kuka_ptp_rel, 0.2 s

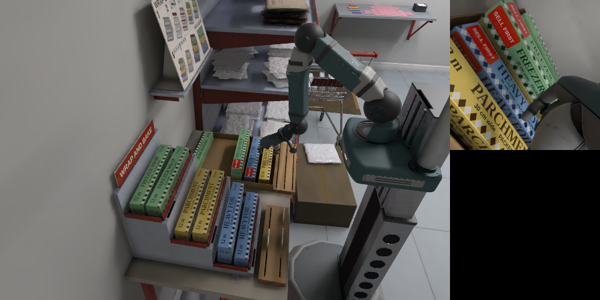R joints 23 52 136 -50 -29, 426 -163 932, 0 -32 -95, 100 -1 0, 33, tips 15 14 124, 15 80 125, 6 44 74. Torso joints 829. Base. Camera 407 986 1845, 15 -77 -62, -98 -19 -1

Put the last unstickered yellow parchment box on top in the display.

PTP_REL {A1 0.05, A2 3.22, A3 -1.60, A4 -1.65, A5 -0.03}
GRIP(32.8)
